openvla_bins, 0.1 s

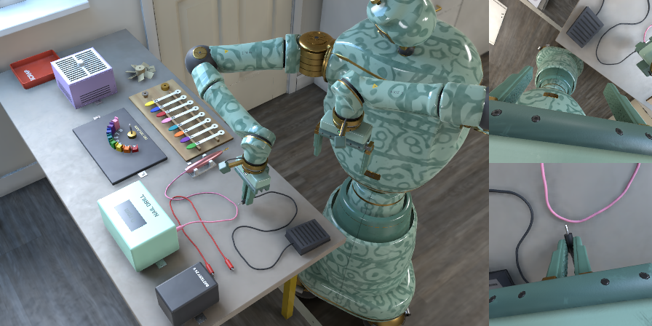R 9 100 1506, -13 74 66, -52 -62 59, 10. L 233 -9 1293, 1 70 72, -85 -37 37, 110. Base. Camera 1188, 0 -70 -72

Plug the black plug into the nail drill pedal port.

117 120 120 129 126 127 1 128 128 128 128 128 128 255 128 128 128
